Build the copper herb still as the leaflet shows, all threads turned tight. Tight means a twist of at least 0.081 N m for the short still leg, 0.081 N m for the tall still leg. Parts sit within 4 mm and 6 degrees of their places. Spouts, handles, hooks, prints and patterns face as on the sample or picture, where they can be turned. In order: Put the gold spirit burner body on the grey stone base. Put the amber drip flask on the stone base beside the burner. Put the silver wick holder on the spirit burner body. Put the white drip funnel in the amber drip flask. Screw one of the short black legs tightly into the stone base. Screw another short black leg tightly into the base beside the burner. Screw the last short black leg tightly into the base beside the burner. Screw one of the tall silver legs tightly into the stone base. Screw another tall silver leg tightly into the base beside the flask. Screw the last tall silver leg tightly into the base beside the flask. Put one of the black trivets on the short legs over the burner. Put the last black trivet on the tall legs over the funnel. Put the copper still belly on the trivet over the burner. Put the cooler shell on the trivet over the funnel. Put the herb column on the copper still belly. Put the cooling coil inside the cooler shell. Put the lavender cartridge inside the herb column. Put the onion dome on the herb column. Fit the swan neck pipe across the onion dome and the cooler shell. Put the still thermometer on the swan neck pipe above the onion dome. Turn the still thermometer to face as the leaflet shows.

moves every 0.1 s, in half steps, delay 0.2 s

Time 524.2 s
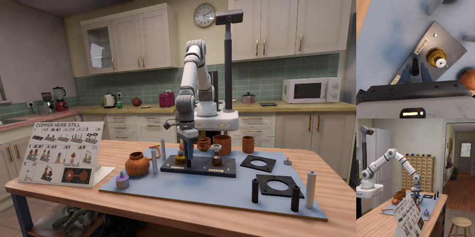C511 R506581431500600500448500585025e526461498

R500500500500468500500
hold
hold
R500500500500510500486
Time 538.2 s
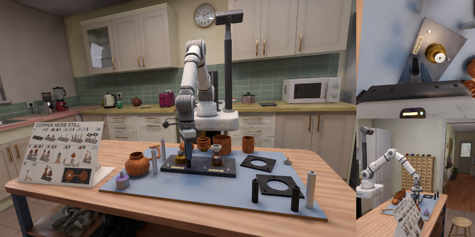C511 R506581431500600500468500595025e526461498

R499500502500424500500
R499498502500468500500
R500498500
hold
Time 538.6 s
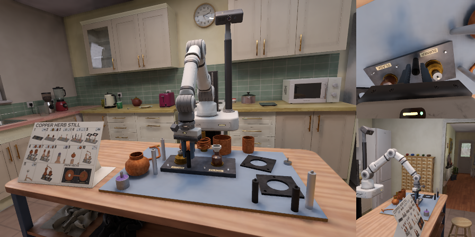C511 R506581431500600500411499546025e526461498

R500500500500502500486
R500500500500510500500
R500500500500526500500
R500500500500560500500
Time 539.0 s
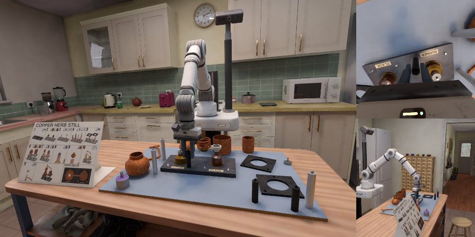C511 R506581431500600500410499544025e526461498

R502500501500594500500
R500500500500612500500
R499500502500616500500
R499500502500616500490
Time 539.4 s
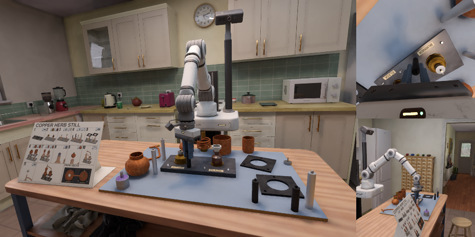C511 R506581431500600500442500581018e526461498

R499500502500616500500
R500500503500616500500
R500500503500618500500
R500500503500618500500
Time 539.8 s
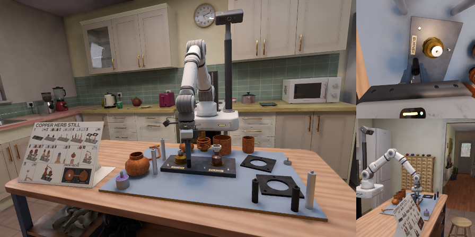C511 R506581431499600500518500598019e526461498

R499500504500620500500
R499500504500618500500
R502500504498618499500
R503498502500618500500
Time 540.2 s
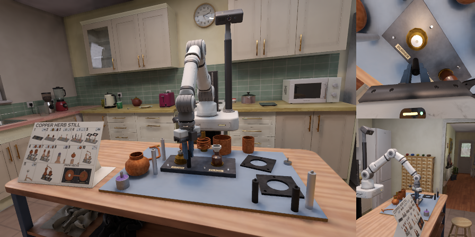C511 R506581431499600501585500553019e526461498

R502498501500612500500
R502500501500572500500
R502500501500532500500
hold
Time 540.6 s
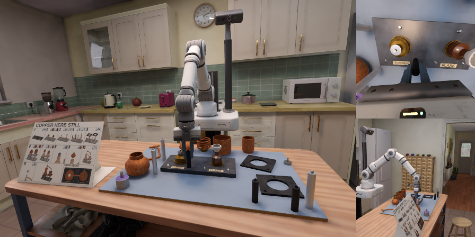C511 R506581431500600500598501479019e526461498

hold
R502500501500504500500
R502500501500508500500
hold
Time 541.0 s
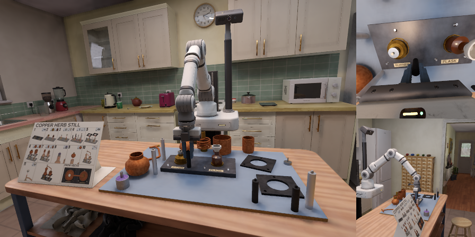C511 R506581431500600500596500473018e526461498

hold
R502500501500504500500
R502500501500508500500
hold
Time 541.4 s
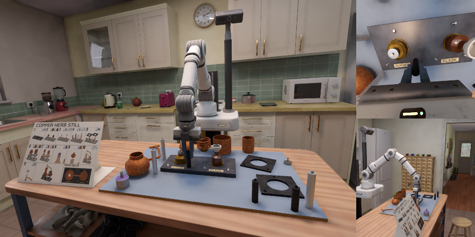C511 R506581431500600500595501470018e526461498

hold
R500500500500550500500
R500500500500590500500
R500500500500576500500
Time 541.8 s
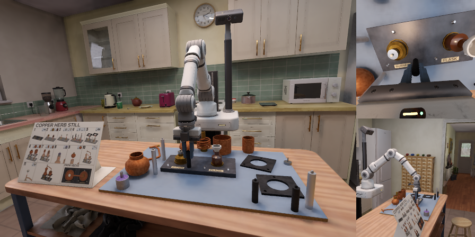C511 R506581431500600500594501465018e526461498

hold
hold
hold
R500500500500502500518
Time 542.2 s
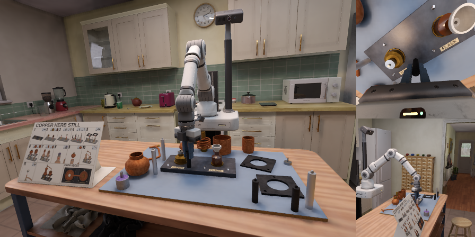C511 R506581431500600500572501430018e526461498

hold
hold
hold
hold
hold
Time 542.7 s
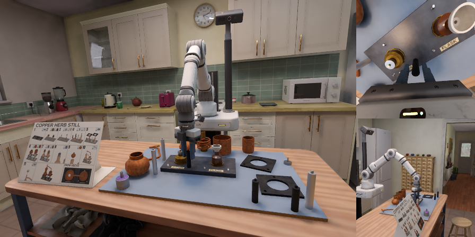C511 R506581431500600501571501430036e526461498

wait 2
R500488500
R499468502
R500444500
R502424501
R514422488498494499500
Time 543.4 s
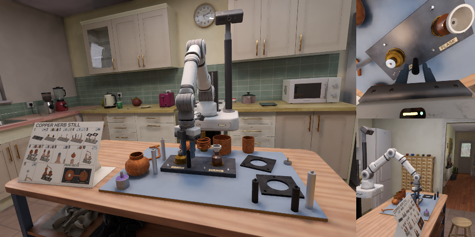C511 R506579431500600501571501430036e526460499

R535434468494484498500
R561458445490472498500
R582484426488460496500
R594502415485454497500
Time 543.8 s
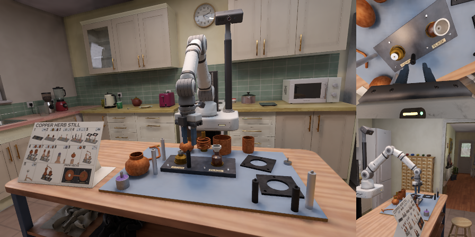C511 R509564428500600498574499433036e529454504

R598508410482454497500
R598508410480454498500
R597506412481454499500
R598506410480454501500
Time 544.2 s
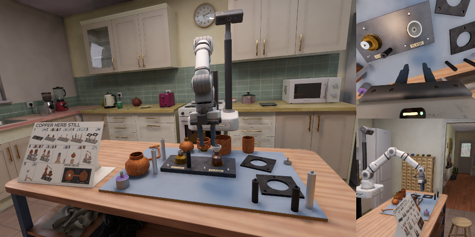C511 R527562412504599489591492459036e536458498

R598506410479454502500
R599506411478454504500
R598506410478454504500
R598506410478456507500
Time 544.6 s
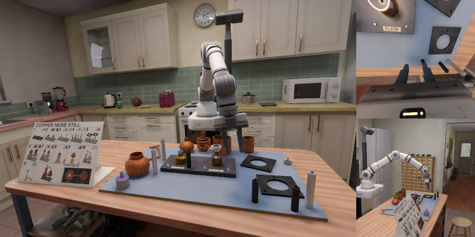C511 R547563393509597478599489492036e544467490

R598506410478456507500
R588512420478460507500
R571526435481468506500
R546536456487480505500
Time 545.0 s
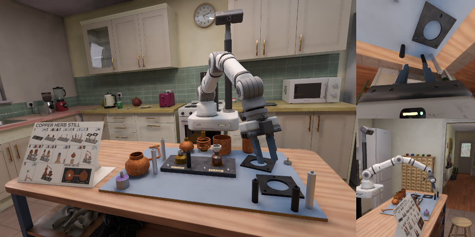C511 R568565375514594468597494525036e553482482

R522538476493490503500
R506528492
hold
R499504502498500499500
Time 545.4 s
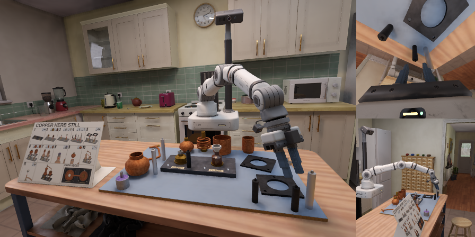C511 R578571365516591462591500541036e558496477

R500500500
hold
hold
hold
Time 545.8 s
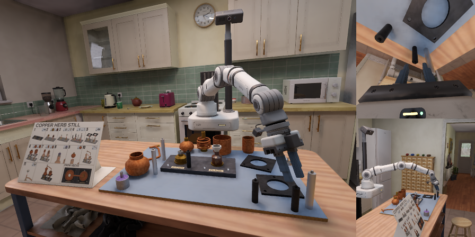C511 R578573365517591462591500541036e558497477

R502518497
R503538492
R504554491
R505550489
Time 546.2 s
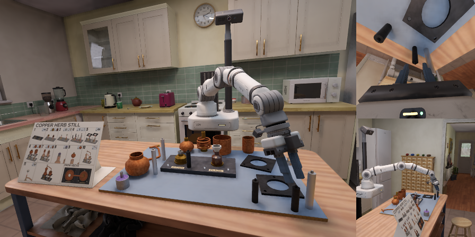C511 R579575365517591462591500541036e558498477

R503536492
R501522496
hold
R500500500
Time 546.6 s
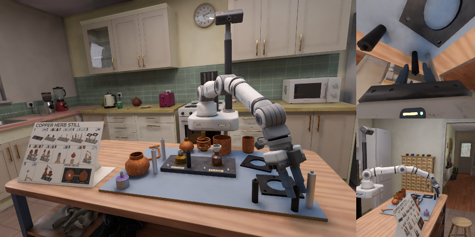C511 R579584363517591462591500541036e559508475

hold
hold
R500500500500500500476
hold
hold
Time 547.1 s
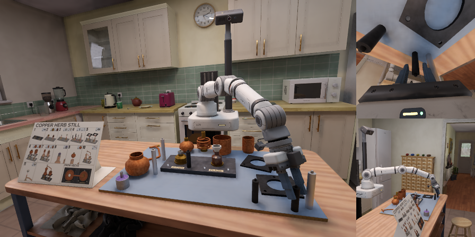C511 R579585362517591462591500541036e559509474

hold
hold
hold
hold
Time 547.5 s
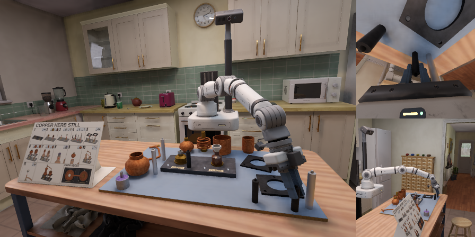C511 R579585362517591462591500541019e559509474

hold
R500480500500500500492
R499456502
R493428507500496503500
R482416515502490504500
R469418527504482505500
